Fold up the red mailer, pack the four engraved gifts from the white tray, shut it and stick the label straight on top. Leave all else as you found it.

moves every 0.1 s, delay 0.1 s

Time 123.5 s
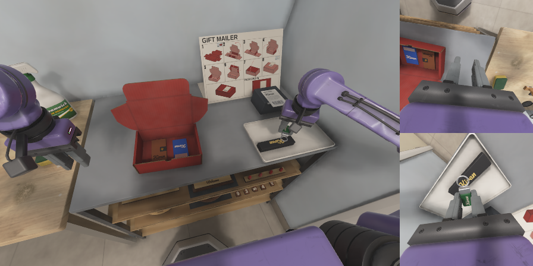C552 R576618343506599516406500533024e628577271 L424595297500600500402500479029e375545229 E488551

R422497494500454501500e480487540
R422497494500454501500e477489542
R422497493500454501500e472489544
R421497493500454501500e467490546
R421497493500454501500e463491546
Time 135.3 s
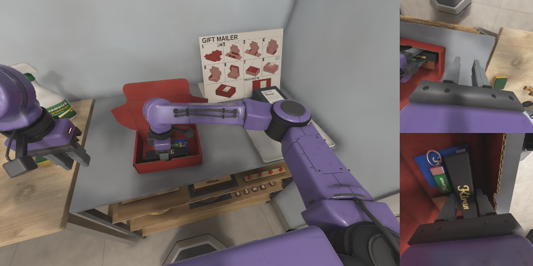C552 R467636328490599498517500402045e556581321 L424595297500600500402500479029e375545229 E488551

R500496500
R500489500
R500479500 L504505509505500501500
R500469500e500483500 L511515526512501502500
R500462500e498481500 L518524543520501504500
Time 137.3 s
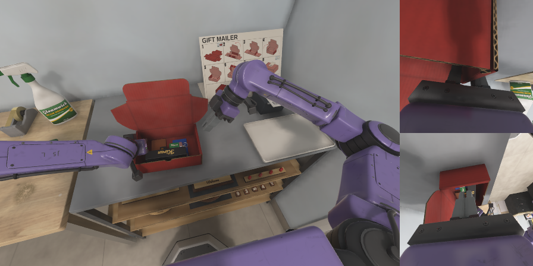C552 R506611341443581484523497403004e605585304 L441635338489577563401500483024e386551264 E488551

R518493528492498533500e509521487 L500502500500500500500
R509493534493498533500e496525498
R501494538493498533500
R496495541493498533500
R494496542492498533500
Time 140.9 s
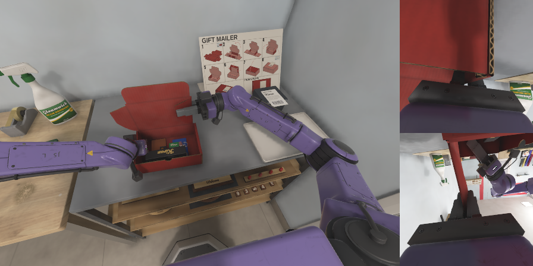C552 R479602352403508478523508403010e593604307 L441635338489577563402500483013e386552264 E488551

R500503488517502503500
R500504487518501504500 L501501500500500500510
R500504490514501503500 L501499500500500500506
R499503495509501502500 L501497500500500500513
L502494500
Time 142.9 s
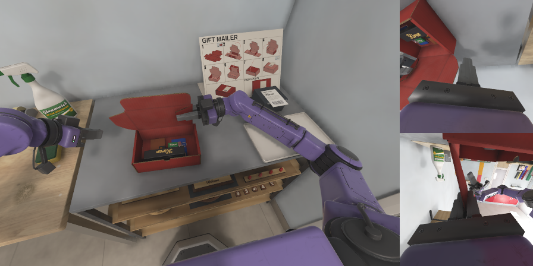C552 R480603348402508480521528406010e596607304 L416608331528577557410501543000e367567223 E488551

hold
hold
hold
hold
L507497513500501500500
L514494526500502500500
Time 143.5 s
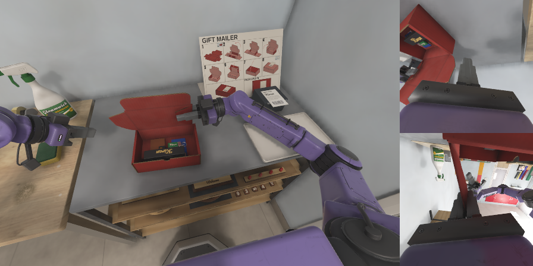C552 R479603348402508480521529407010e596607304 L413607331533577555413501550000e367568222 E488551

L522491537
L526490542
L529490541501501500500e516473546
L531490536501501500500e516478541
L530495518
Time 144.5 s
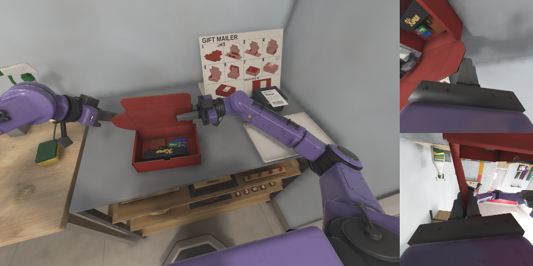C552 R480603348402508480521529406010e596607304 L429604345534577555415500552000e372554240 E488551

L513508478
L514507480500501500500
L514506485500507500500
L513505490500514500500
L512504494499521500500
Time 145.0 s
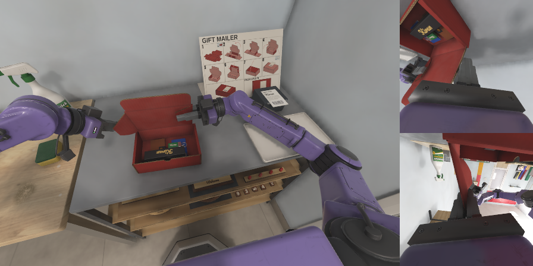C552 R480603348402508479522529407010e596607304 L433606337535576555415500553000e371556235 E488551

L511503496499524500500
L512503499500528500500
L515502501500530500500
L517502503500533500500
R498500500502502500500 L516502504500532499500
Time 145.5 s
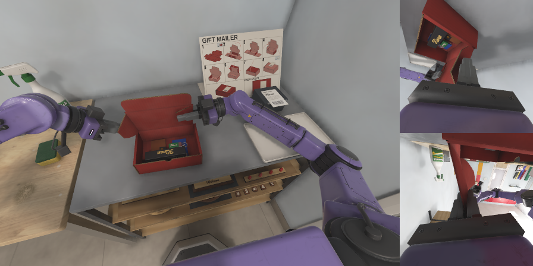C552 R480604348403508479522529407010e596607304 L437607336549577542435500576000e371558239 E488551

R499502496507501501500 L513505500500524499500
R500504491514501502500 L509508495
R500506487520501503500 L506511490e497509499
R501508484523501504500 L504512488
R501509484523500504500 L503513488
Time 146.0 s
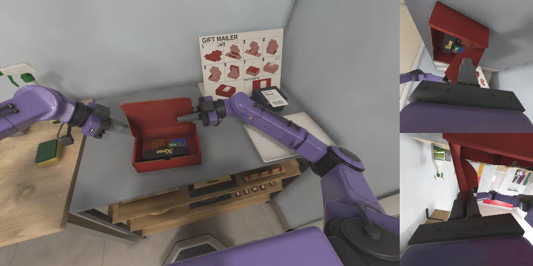C552 R480604346402508481520538410010e598608302 L441609335559576526459500591000e373559245 E488551

R501510485523500504500e510503491 L502515489
R500511485523499504500 L502516490
R501512486523499504500 L502516490
R501513486523499504500 L502517491
R501513487522500503500e507503491 L502516492
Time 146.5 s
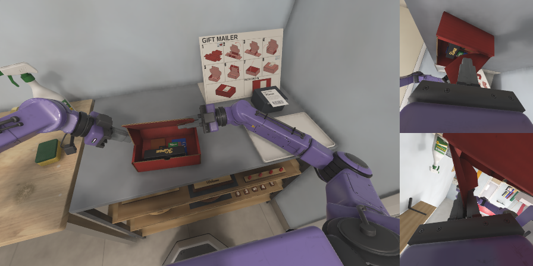C552 R481608341402509484518564425010e601609298 L442615331559576526460500592000e371563242 E488551

R500510490517500503500e506500494 L501513495
Re504498497
hold
hold
hold
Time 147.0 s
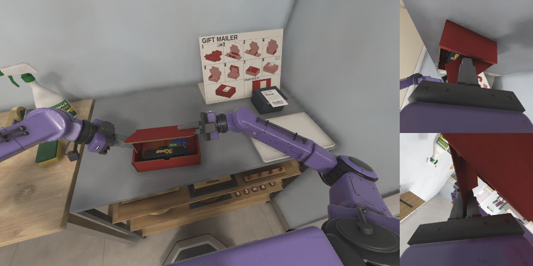C552 R481612338401509487516578440010e603610296 L442619329559576526460500592000e370564241 E488551

hold
L482490497
L467479495
L466460495
L478447495500501501510
L498446494497504509509
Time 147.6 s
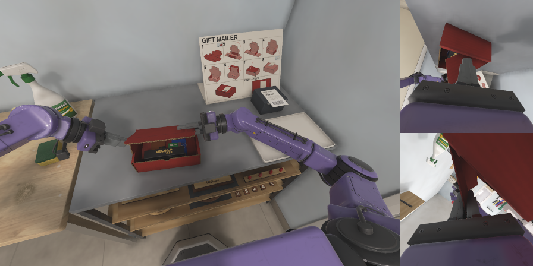C552 R481612338401509486516578440010e603610296 L436615328559576526460500591000e369565237 E488551

L513453493495507517516
L524463491492510525500
L530470491492511529524e531450537
L537476492492511530500e539448541
L544482494492510529508e548450544
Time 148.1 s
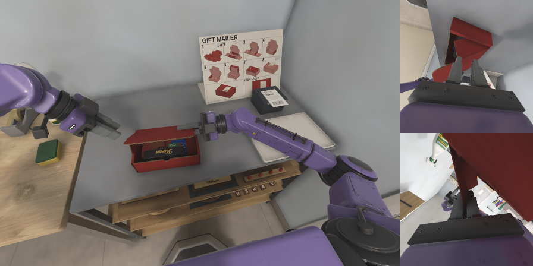C552 R481612338401509486516578440010e603610296 L439597325544588516468498595024e374552242 E488551

L554488498493509526500
L561493501493508523508
L567496503494508521500
L566497504495507519500
L550499502496506514500
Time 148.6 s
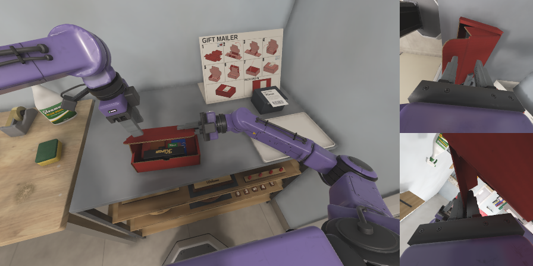C552 R481611338401509486516578440010e603610296 L458592324513599504480499598040e396534260 E488551

L530500501
hold
hold
hold
hold
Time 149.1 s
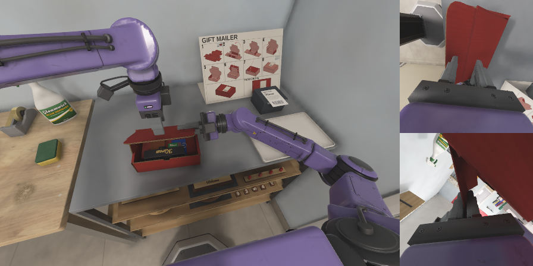C552 R481611338401509486516578440010e603610296 L471592325500600500485500599040e411529267 E488551

L501507496500500500505e495504501
L501515491500500500510
L502522488
L502525487502500500504
L501528493510500502500
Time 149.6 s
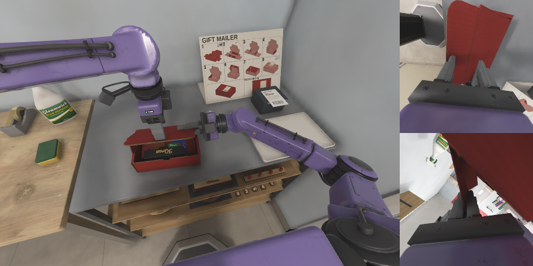C552 R481611337401509486516579440010e603610296 L471595323500600500485500599050e409530267 E488551

R500499501499500500500 L500530500519500503500
L498528509527500504500e493495490
R500499499500500500500 L497524516530500504491e497494491
R500502497505500501500 L497523518528501504500e501494495
R501507493511499502500 L498523516524501503496e505495498
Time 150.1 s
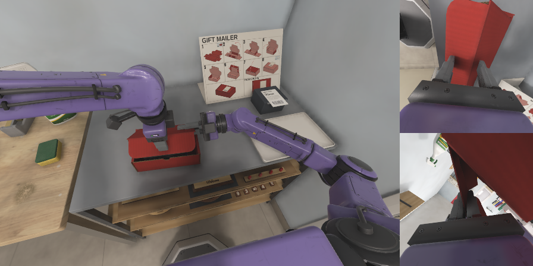C552 R481612338401510487515579440010e603610296 L471605323497598522485478596046e407529265 E488551

R501512491518498503500 L499525509519501503500e507496501
R501515489522498503500e504507492 L500525501514500502495
R501517490523498504500e503507492 L501525494511500502500
R501516490522498503500e502508492 L501524490508500501507
R500512492516498502500e501507493 L502517487504500500500
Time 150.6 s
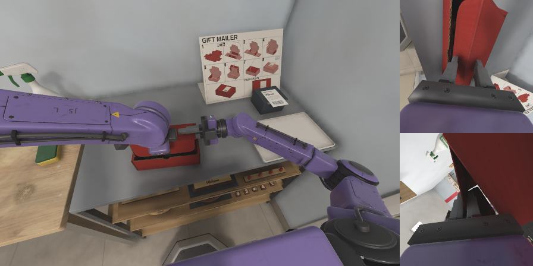C552 R481616336401509490512590458010e604612294 L471614326494589545487455588039e409527264 E488551

R500508495e500506495 L502509485499500500509
R500504497505499501500e500503498 L502502483495500499500
R500502499502500500510 L503499483493500499500
R500499500 L502498487
R500497501501500500509 L501499493
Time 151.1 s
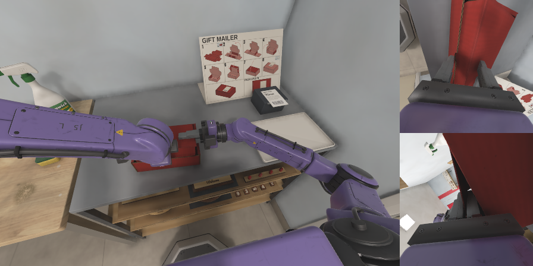C552 R481619334401508489511595471015e605614292 L472618320494589545487455588055e410526264 E488551

R500496502 L500500497498500500500
R502496503
R514495504
R528495505
R540495505e524482485
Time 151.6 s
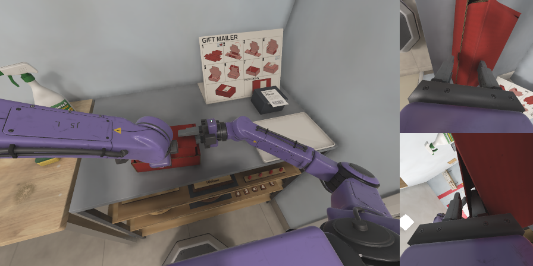C552 R482617335401509489511595472024e605613292 L472618318494591542487458590056e410526263 E488551

R545495504e527478483
R547495505e527475483
R547495507500502499503e527471482
R540498515499515493500e531461478
R533502522499529486500
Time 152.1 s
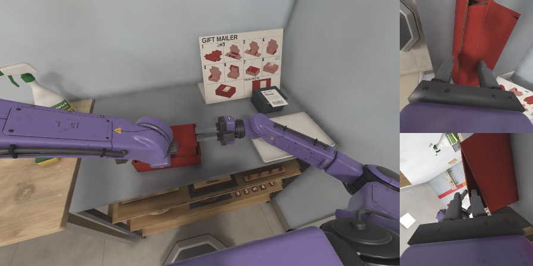C552 R498615337401509490511595472028e615605286 L472618318494591542487458590056e409526263 E488551

R526504525499534483500 L500503499
R522503523499531485500 L500505498
R519502520500526488500 L500507498
R518502519500522490503 L500508498
R522501521500522490500 L500509498
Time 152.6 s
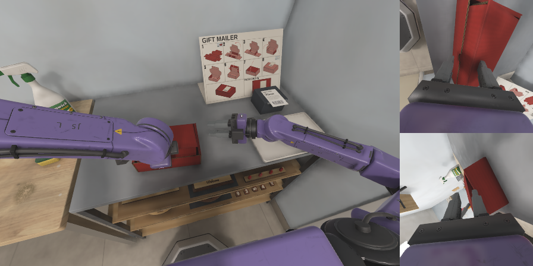C552 R509617345407527524517592465028e624590279 L472618318494591542487458590056e410526264 E488551

R534500529500523490500 L500513498
R548500539501525490500 L500516497
R559500546501527490500 L500519497
R565501548501527490500 L500519498
R568501547501528489500 L500516499
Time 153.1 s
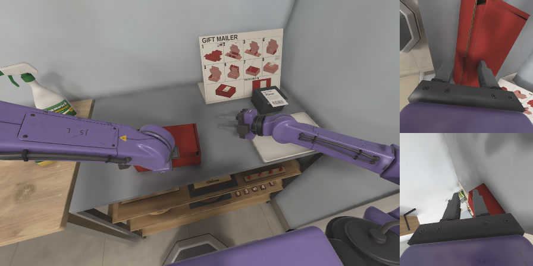C552 R522617356423538551518590460031e627582274 L472623317494591542487458590055e412527266 E488551

R570502543500527489500 L500512500
R573503535501525490500 L500507500
R576504525501521492500 L500498500
R579505517501519493500 L499478500e492494490
R579505511501517494500 L497460504499500500488e484492482
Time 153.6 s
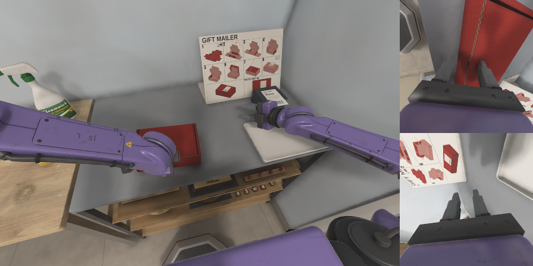C552 R548618371449546573516588455031e629578268 L472627317494591542487458590055e413528268 E488551

R579506508501517494500 L489454513494500499500e476499483
R579506506501516494500 L480459524489500498482e473509491
R579506506501516494500 L471470535483500498500e474519502
R572506506501515494500 L466479543480500497486
R551504504 L463484546479500497500
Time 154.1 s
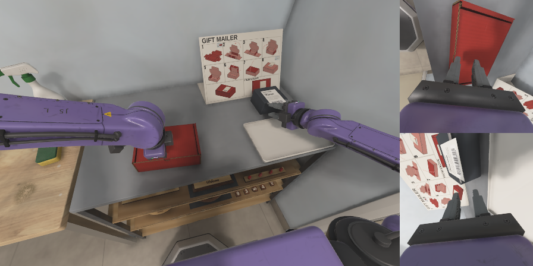C552 R578620375470548582513588454031e631573257 L468614323495594534486466593029e405529263 E488551

R529502502 L463486547479500497485
L462486546479500497500
L466487542481500497500
L476491530487500497500
L487495517493500498500
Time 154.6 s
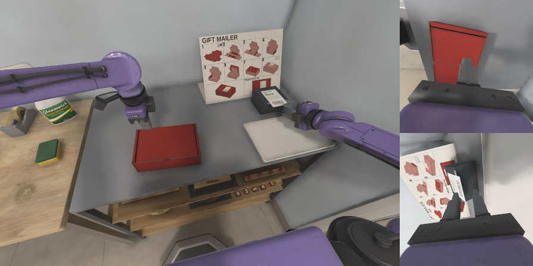C552 R591621376479548585512588453031e631572254 L454608340499600506486494599000e404537271 E488551

hold
L498499501
hold
hold
R495501515
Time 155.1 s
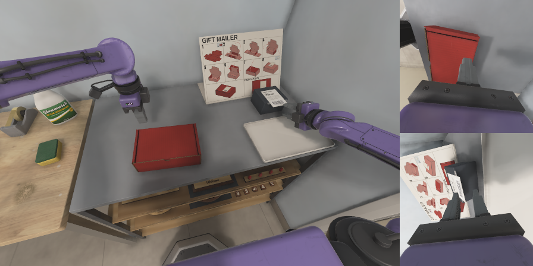C552 R591621376479548585512588453031e631572254 L451606344501600500486500599000e406540274 E488551

R491501528
R490501533
R491501529
R495500518
hold
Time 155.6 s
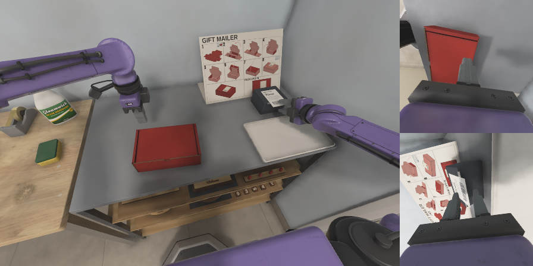C552 R589622384479548585512588453031e630575261 L451606344501600500486500599000e406539273 E488551

hold
hold
hold
R500500500500501500469
hold
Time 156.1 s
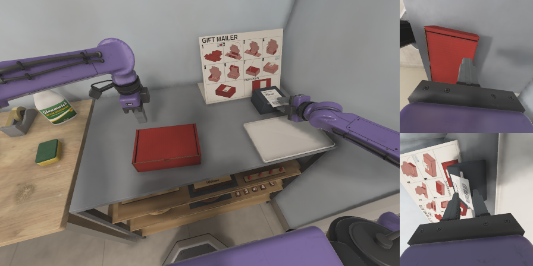C552 R588622386479548585512588453031e630576263 L451606344501600500486500599000e406540274 E488551

hold
hold
hold
R499507501498500500500
hold
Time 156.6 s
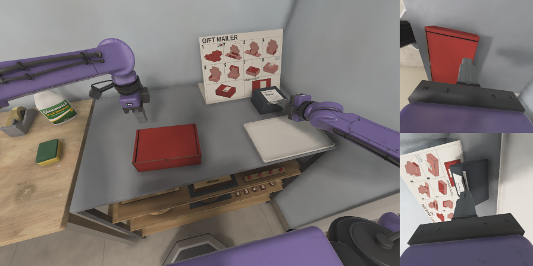C552 R588620386479547586511589455001e630576263 L451606344501600500486500599000e406540274 E488551

hold
R499503501
R500496501
R500484501
R500468500
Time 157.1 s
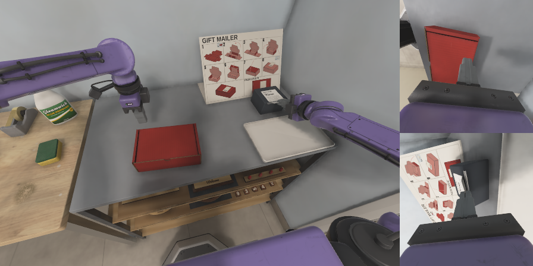C552 R588619386480547586512588454000e630576263 L451606344501600500486500599000e406540274 E488551

R499462500
R499471499
R499485499
hold
hold
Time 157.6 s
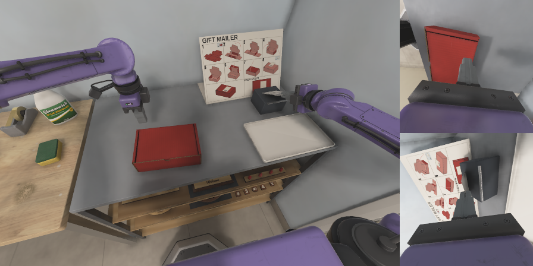C552 R588609386480548585511588453000e631575262 L451606344501600500486500599000e406540274 E488551

R500499500
hold
R492490497
R479474494
R462466488
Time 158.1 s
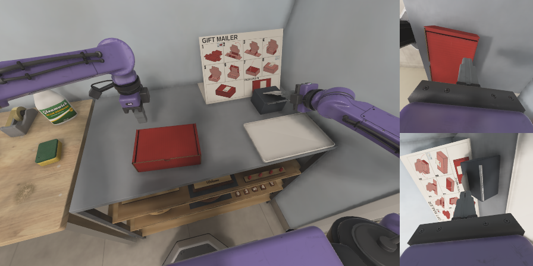C552 R587608386479548585511588453000e630575262 L451606344501600500486500599000e406540274 E488551

R446470483500501500500
R434481479
R428491478
R426496477500501500500
R425498477500501500500
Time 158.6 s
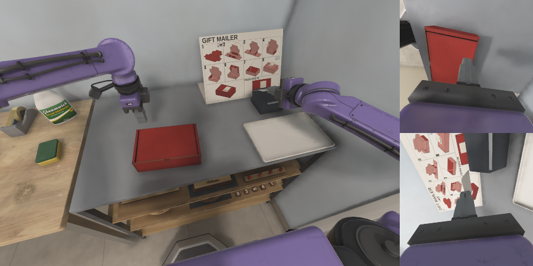C552 R566599379480549585511587453000e630576266 L451606344501600500486500599000e406540274 E488551

R425497477
R424495477500502500500e474517554
R424493478e467519559
R424492479500502500500 Le498503501
R425492478500502500500
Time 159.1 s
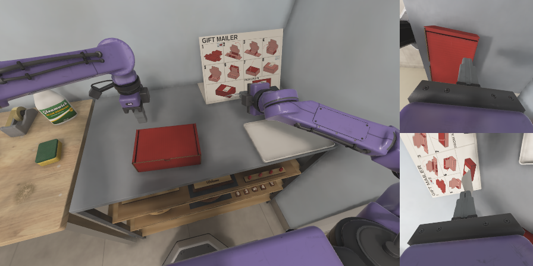C552 R537598371482549585510587452000e623581283 L451606344501600500486500599000e406540274 E488551

R426492476
R428495470500502500500
R431498464500502500500e438508549
R434503458e434507543
R437506455500502500500e431509537
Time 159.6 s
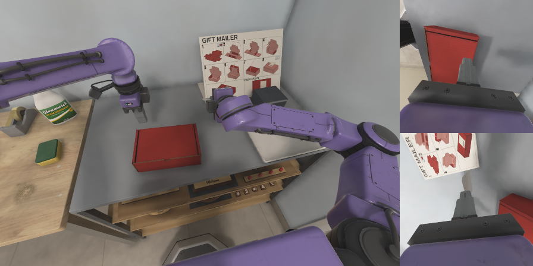C552 R510596360484549586509587451000e603586306 L451606344501600500486500599000e405540274 E488551

R439507453500502500500e428506532
R439507452500502500500e424502527
R439507451500502500500e420498521
R438508450e420479516
R448507458500502499500e434469511
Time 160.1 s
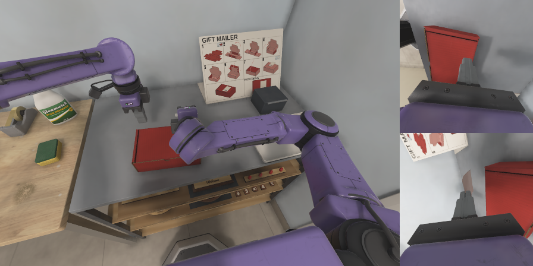C552 R486599342486550586507587451000e575588318 L451606344501600500486500599000e405540274 E488551

R466504472e457471506
hold
hold
hold
hold
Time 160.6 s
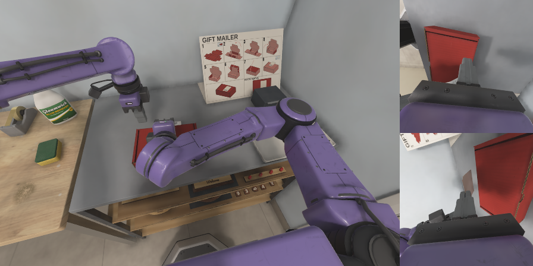C552 R475600334488550586507587451000e558580321 L451606344501600500486500599000e405540274 E488551

hold
R500511500e502499500
R500521500e502498500 L503501500
R501530497500499500500e503499500 L520505503
R502532493e499505499 L538510506
